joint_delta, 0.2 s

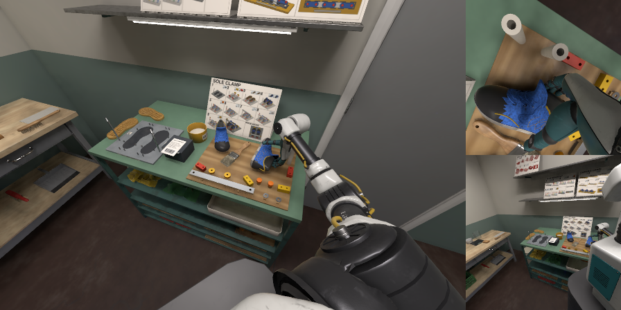R joints 19 45 83 51 -93 147, 489 -502 83, 67 37 -64, -57 -31 -76, 96, tips 15 -11 123, 21 104 124, 4 105 125, -13 105 121, -28 104 102. Torso joints 415. Base. Head -30 45. Camera 66 -46 670, 61 -35 -71, -50 -87 0

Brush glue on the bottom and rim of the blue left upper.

R428563537588574509500t500500500i500500500m500499500r500499500l500500500 B500500500 E501500
